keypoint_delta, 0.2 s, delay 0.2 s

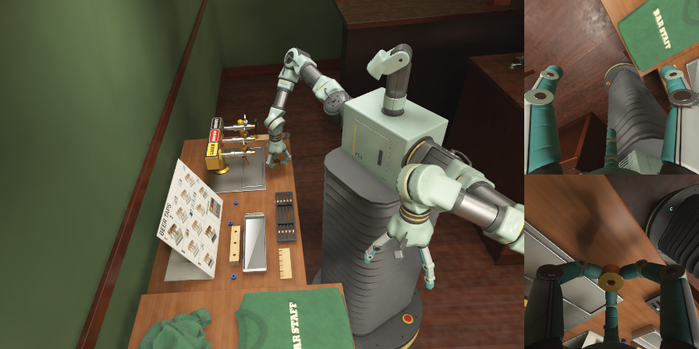R -20 1140 1413, -1 100 0, 32 0 -95, 28, tips 0 -23 132, 19 11 132, -19 10 132. L 273 753 548, 0 100 0, -100 0 3, 142, tips 0 82 147, 71 -41 147, -71 -41 147. Base. Camera 1204, -5 65 76, 100 8 0

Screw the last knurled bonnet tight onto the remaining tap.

R473397546494500480505500520t500506496i491495495m509496495 L500500500500501500500500500 B500500500
